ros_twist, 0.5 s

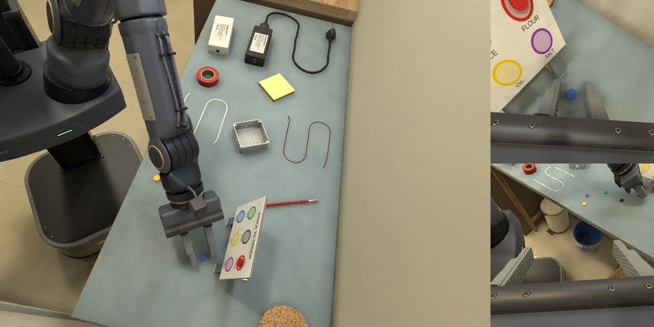R 377 -59 202, 0 77 -64, 100 -1 -1, 110. L 636 226 23, 69 -9 -71, -14 -99 -1, 30. Camera 769 166 656, -38 33 -86, 50 86 11

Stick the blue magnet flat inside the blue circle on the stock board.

right_twist: {linear: {x: 0.000, y: 0.000, z: 0.000}, angular: {x: 0.00, y: 0.00, z: 0.00}}
right_gripper: {position: 0.110}
left_twist: {linear: {x: 0.000, y: 0.000, z: -0.014}, angular: {x: 0.00, y: 0.00, z: 0.00}}
left_gripper: {position: 0.030}
